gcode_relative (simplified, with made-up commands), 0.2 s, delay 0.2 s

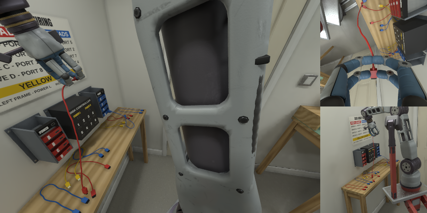R 741 113 1291, 11 -33 -94, 95 30 0, 0, tips 18 -6 131, 18 4 130, -18 14 130, -18 -14 130. Base. Camera 277 132 1414, 65 -56 -51, -65 -76 0

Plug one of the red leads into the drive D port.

G91 G1 X-21.1 Y43.0 Z-2.3 A0.1 B0.2 C3.8 S0.3
